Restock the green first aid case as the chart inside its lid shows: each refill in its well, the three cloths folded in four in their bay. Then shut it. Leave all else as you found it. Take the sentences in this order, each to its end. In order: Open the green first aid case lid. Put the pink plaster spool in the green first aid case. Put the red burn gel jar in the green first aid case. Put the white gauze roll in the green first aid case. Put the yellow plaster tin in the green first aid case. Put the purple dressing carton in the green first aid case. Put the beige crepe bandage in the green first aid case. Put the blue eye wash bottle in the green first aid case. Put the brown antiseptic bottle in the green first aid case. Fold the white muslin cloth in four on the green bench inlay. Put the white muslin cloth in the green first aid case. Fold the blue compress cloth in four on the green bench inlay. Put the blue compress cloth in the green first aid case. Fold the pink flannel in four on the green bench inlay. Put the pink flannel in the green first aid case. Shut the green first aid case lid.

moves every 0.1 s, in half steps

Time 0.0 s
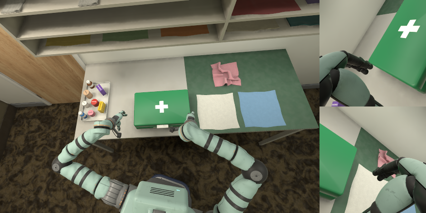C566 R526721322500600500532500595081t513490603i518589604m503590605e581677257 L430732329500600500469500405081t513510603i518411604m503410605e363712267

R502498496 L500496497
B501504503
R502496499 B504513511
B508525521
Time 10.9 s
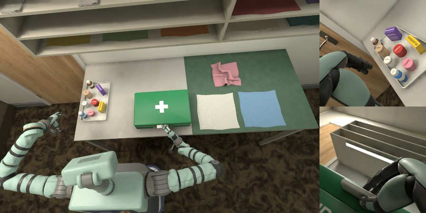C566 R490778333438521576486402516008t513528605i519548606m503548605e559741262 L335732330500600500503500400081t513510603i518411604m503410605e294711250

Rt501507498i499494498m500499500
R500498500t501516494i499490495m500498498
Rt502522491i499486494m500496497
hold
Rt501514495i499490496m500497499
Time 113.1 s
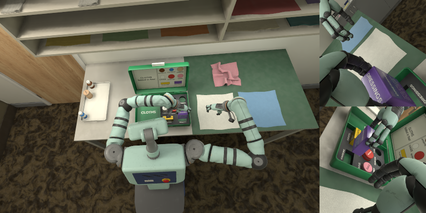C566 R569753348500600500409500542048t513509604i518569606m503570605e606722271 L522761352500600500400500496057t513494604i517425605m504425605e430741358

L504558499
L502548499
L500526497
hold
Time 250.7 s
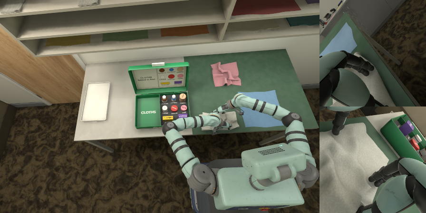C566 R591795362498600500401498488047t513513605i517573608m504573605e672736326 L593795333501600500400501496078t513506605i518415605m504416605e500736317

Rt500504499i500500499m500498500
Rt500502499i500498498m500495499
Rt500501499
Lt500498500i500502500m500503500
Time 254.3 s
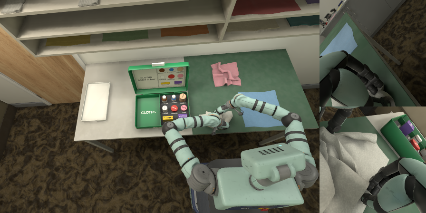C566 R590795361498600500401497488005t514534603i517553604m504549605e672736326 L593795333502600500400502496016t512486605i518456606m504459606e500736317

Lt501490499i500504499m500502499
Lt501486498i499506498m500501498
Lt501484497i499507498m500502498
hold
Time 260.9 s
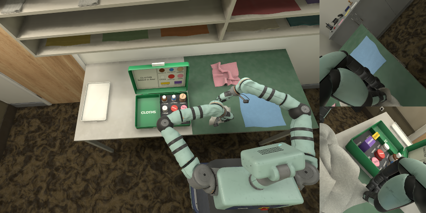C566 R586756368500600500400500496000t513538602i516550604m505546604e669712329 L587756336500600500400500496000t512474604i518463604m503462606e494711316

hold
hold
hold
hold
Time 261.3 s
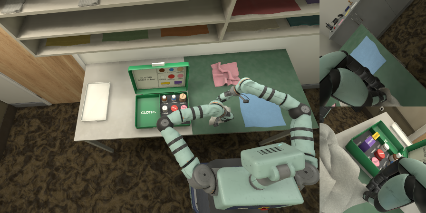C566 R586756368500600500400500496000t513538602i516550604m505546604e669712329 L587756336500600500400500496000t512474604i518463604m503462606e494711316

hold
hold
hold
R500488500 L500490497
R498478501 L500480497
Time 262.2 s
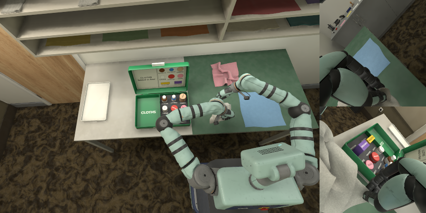C566 R584748370500600499400500496000t513538602i516550604m505546604e666708330 L586748336501600500400501496000t512474604i518463604m503462606e493707315

R486458512 L486462499
R479460513 L482462500
R472462513 L471462504
R465462514 L464464507
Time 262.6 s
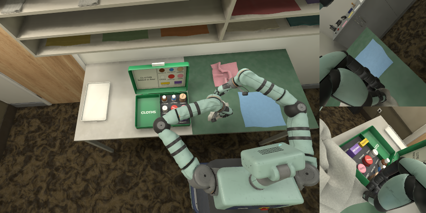C566 R579740373500600499400500496000t514538602i516550604m505546604e659705330 L580740338501600500400501496000t511474604i518463604m502461606e490703312

R456462517 L458464510
R453464516 L454466511e479486479
R461470515 L460472508498500501500
R472478511 L470480505
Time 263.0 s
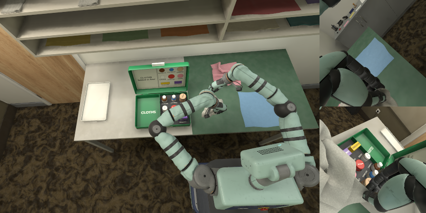C566 R569734376500600499400500496000t514538602i516550604m505546604e645701330 L571733341501600500400501496000t511474604i518463604m502461606e486700307

R487488506 L484488500
hold
hold
R504496499
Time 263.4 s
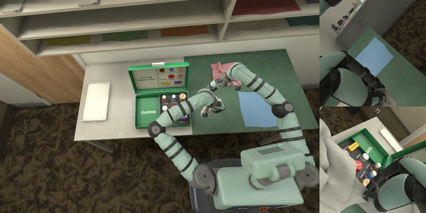C566 R568733377500600499400500496000t514538602i516550604m505546604e641701329 L569733342500600500400500496000t511474604i518463604m502461606e484700306

hold
hold
hold
L503498495
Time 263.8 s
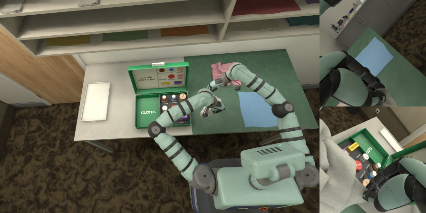C566 R568733377500600500400500496000t514538602i516550604m505546604e642701329 L569733342500600500400500496000t511474604i518463604m502461606e484700306

hold
hold
hold
hold
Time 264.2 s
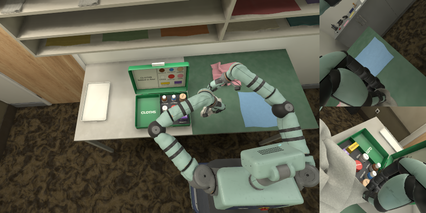C566 R568733377500600500400500496000t514538602i516550604m505546604e642701329 L569733342500600500400500496000t511474604i518463604m502461606e484700306

hold
hold
R503488495501504502500 L502494490
R504480486501506504500 L500488484
R505474478501508507500 L500482479
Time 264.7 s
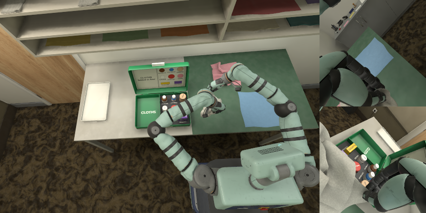C566 R568730375498600500400498499000t514538602i516550604m505546604e644700329 L569731340500600500400500496000t511474604i518463604m502461606e484699305

R503470473501508507500 L499482477
R502474477500506506500 L497484481t504475491i498511494m502506495
R501482486498506504500 L498488489t503485497i500500499m501499498
R502486493498506504500 L499492493t502496500i500487503m500490500
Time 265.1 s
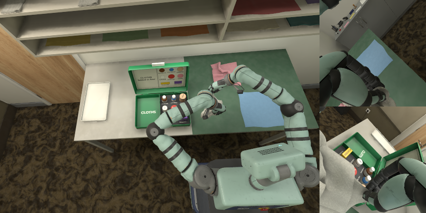C566 R568726371494600500400494504000t514538602i516550604m505546604e650698329 L568729338500600500400500496000t511472604i518461604m505457606e483698304

R502490496500504503500 L500494494t502495500i500491501m499495499
R502490496 L502494493t502502500i499488500m499491499
R502490493500502503500 Lt501501500i500495499m500496499
L502494496t500506500i500493500m500494500
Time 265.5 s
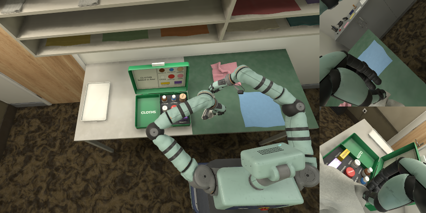C566 R567725370493600500400493506000t514538602i516550604m505546604e651697329 L568728337500600500400500496009t513471604i518449605m503449605e483697303

R502494496501502502500 Lt500503500i500498500m500498500
R502494496 Lt500506500i500496500m500495500
R502494496500502503500 L500496497t500503500i500498500m500497500
R502494496 L500494497t500506500i500495500m500495500
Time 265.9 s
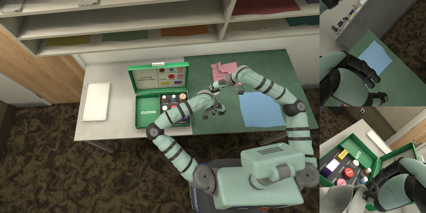C566 R567724370491600500401491508000t514538602i516550604m505546604e652697329 L568728337500600500400500496018t513476604i518445605m503445605e482697303

R502494496 Lt500503500i500497500m500498500
R502494496501502502500 L502494496t500505500i500495500m500495500
R502494496 Lt500503500i500497500m500497500
R503492495500502503500 L502494496t500505500i500495500m500495500
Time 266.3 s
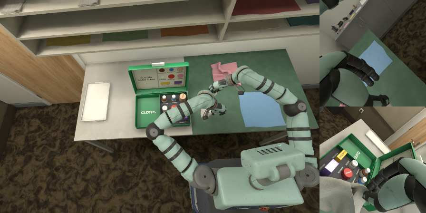C566 R567723370491600501401491509000t514538602i516550604m505546604e653696329 L568727337500600500400500496027t513480604i518440605m503440605e482697303

R502490493500504503500 L499492496t500503500i500498500m500498500
R502488493500506503500 L496490493t500505500i500495500m500495500
R502486493501506504500 L495488488500498500500t500503500i500498500m500498500
R499484493501506504500 L488484484500496500500t500506500i500495500m500495500
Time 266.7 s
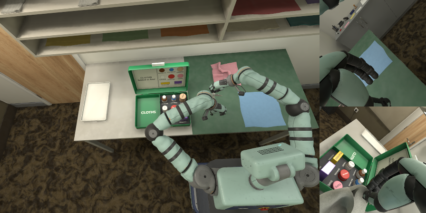C566 R567721369488599502402488513000t514538602i516550604m505546604e655695328 L566725335500600500400500495036t513485604i518436605m503436605e481696302

R501482492500508506500 L482480479500494500500t500503500i500498500m500498500
R501482492501510507500 L477480480500492500500t500505500i500495500m500495500
R501484492502510506500 L474482482500492500500t500502500i500498500m500498500
R502486496501508504500 L475488487500492500500t500504500i500495500m500495500
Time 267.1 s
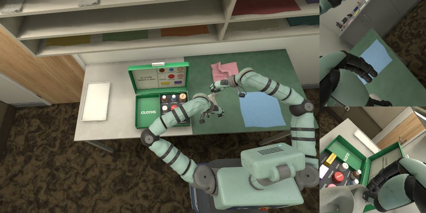C566 R567718368484599503403484520000t514538602i516550604m505546604e658693328 L561722331501600500401501489044t512489604i518432605m503432605e477694295

R503490497501506504500 L478494493500490500500t500502500i500498500m500498500
R502492496501504504500 L476498497500488500500t500503500i500497500m500497500
R502492496501504504500 L476498497500486500500
R502492496501504504500 L476498497502484499500t500502500i500498500m500498500
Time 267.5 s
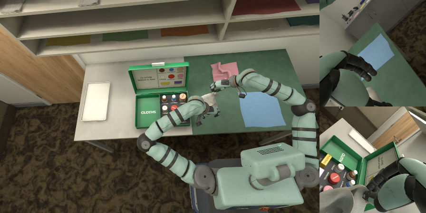C566 R566717368481598505405480523000t514538602i516550604m505546604e660693327 L555722331501600501402501479050t512492604i518429605m503429605e473694289

R502494496501504504500 L475500495503484497500t500502500
R502494496500504503500 L475502495503482497500
R502494496500504503500 L473504497502480496500t500502500i500498500m500499500
R502494496501504504500 L473506497503480495500m500499500
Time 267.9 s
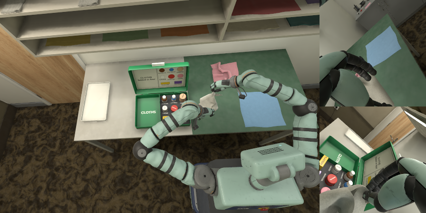C566 R566716368479598506406478526000t514538602i516550604m505546604e661692327 L549723331504600503406505465053t512494604i518427605m503428605e468694281

R503494497 L473508497503478495500m500498500
R503494497501504502500 L473508497505474493500
R503494497500504503500 L472510495505474493500t500501500i500499500
R502494496500502503500 L469512495506472495500
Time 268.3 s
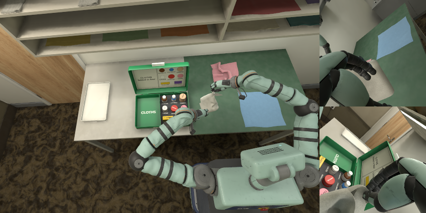C566 R566716368477597506407476528000t514538602i516550604m505546604e662692327 L542726330509599508415511448056t512495604i518426605m503426605e465694269

R503494497503502503500 L470516496508470493500t500502500i500499500m500499500
L470518496506470492500
R503496497500502503500 L469520495505468490500i500499500m500499500
L469522495506468489500m500499500
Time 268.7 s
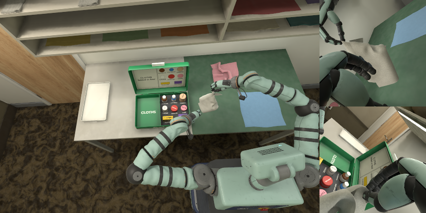C566 R566715368475597507408474529000t514538602i516550604m505546604e663692327 L535731330513598515432520430058t512496604i518425605m503425605e463692256

L469522495508468491500t500501500i500499500
L475518495505472493500
L483514496505480496500
L492506497503490497500
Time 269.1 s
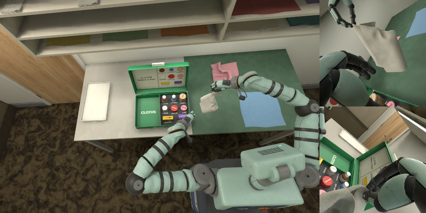C566 R566715367475597507408474529000t514538602i516550604m505546604e663692327 L530735330515597522447526419059t512497604i518425605m503425605e464691246

L500500497500496500500
hold
hold
L500496497
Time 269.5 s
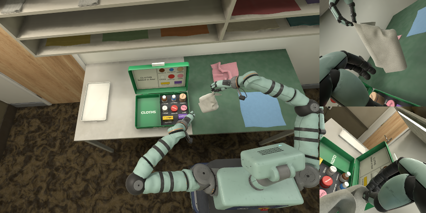C566 R566715368475597507408474529000t514538602i516550604m505546604e663692327 L530735330514597522448526419059t512497604i518425605m503425605e464690246

R502496496
hold
R505496496
hold
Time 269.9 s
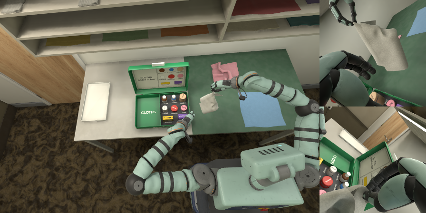C566 R566715367475597507408474529000t514538602i516550604m505546604e663692327 L530735330514597522447526419059t512497604i518425605m503425605e464690245

hold
hold
hold
hold
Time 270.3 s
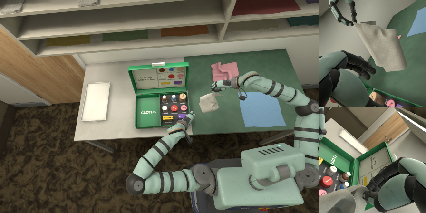C566 R566715367475597507408474529000t514538602i516550604m505546604e663692327 L530735330514597522447526419059t512497604i518425605m503425605e464690245

hold
hold
hold
hold
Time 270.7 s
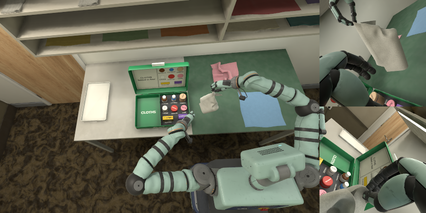C566 R566715367475597507408474529000t514538602i516550604m505546604e663692327 L530735330514597522447526419059t512497604i518425605m503425605e464690245

hold
hold
hold
hold
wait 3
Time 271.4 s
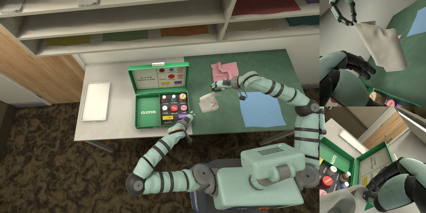C566 R566715367475597507408474529000t514538602i516550604m505546604e663692327 L530735330514597522447526419059t512497604i518425605m503425605e464690245

R512510495 L503496500
R525526492 L504498502498502501500
R536540490500498500500 L507500505
R541548489500494500500 L507502508497504503500
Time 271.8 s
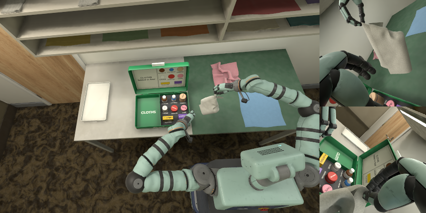C566 R572722366475597507408474528000t514538602i516550604m505546604e669695326 L530736331514597520446525419059t512497604i518425605m503425605e464691247

R541552489500494500500 L508504509497504503500
R539550490500494500500 L511504509497504503500
R535546491500494500500 L511504509497504503500
R529544491500494500500 L512506511497506503500
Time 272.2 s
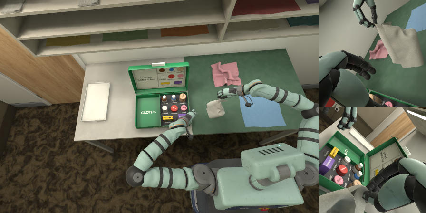C566 R580734364475596507407474524000t514538602i516550604m505546604e677703326 L532738333513598517443521421059t512497604i518425605m503425605e463692253

R528542492500494500500 L513508512497506503500
R526540493500492503500 L515510514497506503500
R523538493500492506500 L517512514497506503500
R522534495501494507500 L519514516497506505500
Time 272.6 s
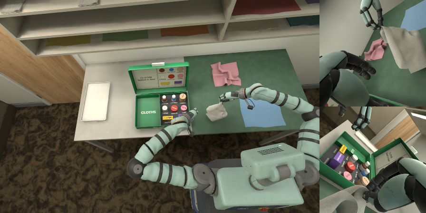C566 R585744363472596505406471519000t514538602i516550604m505546604e683711324 L535741337511598514439518423059t512497604i518425605m503425605e463695261

R523532496502494506500 L520514517497506505500
R524530498500494506500 L520514517497508503500
R530526498500494506500 L518514518497508503500e509508545
R533522498502494509500 L518512518497508503500e508512543
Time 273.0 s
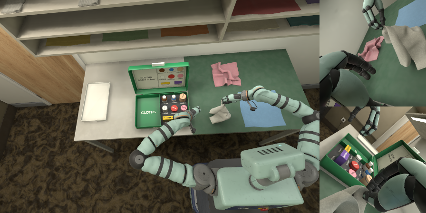C566 R590750363467594505407466514000t514538602i516550604m505546604e688719322 L539745342509599510434514426059t512497604i518425605m503425605e464698271

R534522500502494509500 L521512519497508503500e509516545
R534522500501494510500 L523514520497508503500
R533524498499494508500 L523514520500508503500
R533522498501496507500 L523514520500508503500
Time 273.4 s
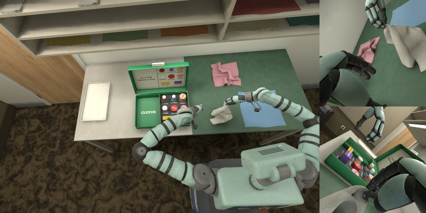C566 R597756363460592504409460510000t514538602i516550604m505546604e693727318 L544749346508599507429511431059t512497604i518425605m503425605e466701280

R533522498501496507500 L523516517497508503500
R531524500501496507500 L523516517497506503500
R530526501501496507500 L523516517500506503500
R530526498500496506500 L523518517500506503500
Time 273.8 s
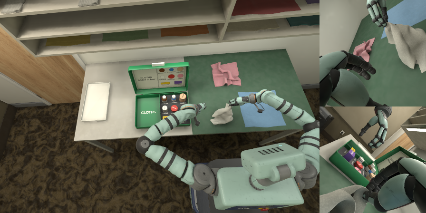C566 R604762364455589503411455507000t514538602i516550604m505546604e697735314 L549753351506600505425508434059t512497604i518425605m503425605e469705289

R530526498500498506500 L523518517498506504500
R528526499501498504500 L524518519498506504500
R528526499501498504500 L526518518498506501500
R527526498500498506500 L524518516498506501500
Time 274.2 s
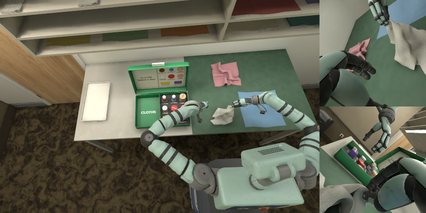C566 R611768364451587503413451505000t514538602i516550604m505546604e700741310 L554758355504600503422505438059t512497604i518425605m503425605e474708296

R521520497e503514492 L519514513500506503500
R514514498501498502500e500506497 L514510507
R507506499 L507504502
L502498499500500500500
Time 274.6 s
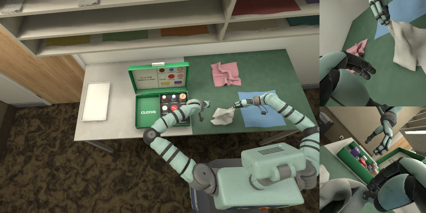C566 R613771364450587503413450504000t514538602i516550604m505546604e701743308 L557760357503600502420504440059t512497604i518425605m503425605e477710300

hold
hold
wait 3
R499496498
hold
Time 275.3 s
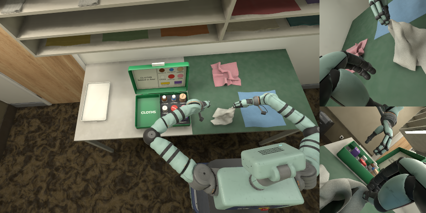C566 R613771364450587503413450504000t514538602i516550604m505546604e701743308 L557760357503600502420504440059t512497604i518425605m503425605e477710300

R499498498
hold
hold
hold
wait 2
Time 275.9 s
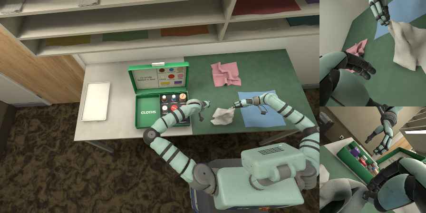C566 R613771364450587503413450504000t514538602i516550604m505546604e701743308 L557760357503600502420504440059t512497604i518425605m503425605e477710300

L509506495500508500500t500499500
L518516490500518500500t500498500i500502500m500502500
L527524485500526500500t501495500i500505500
L534530481500532500500t500498500i500504500
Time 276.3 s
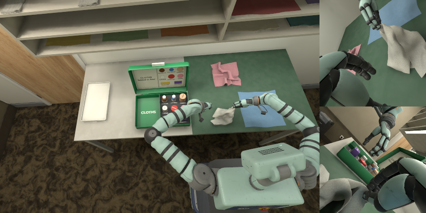C566 R613771364450587503413450504000t514538602i516550604m505546604e701743308 L560764355503600502413503450056t512495604i518427605m503426605e478713302

L536534480500532500500t500495500i500504500m500502500
L534534481500532500500t501488499i500508500m500505500
L533532483500530500500t500499500i500501500m500501500
L531530484501528502500t500493500i500506500m500503500
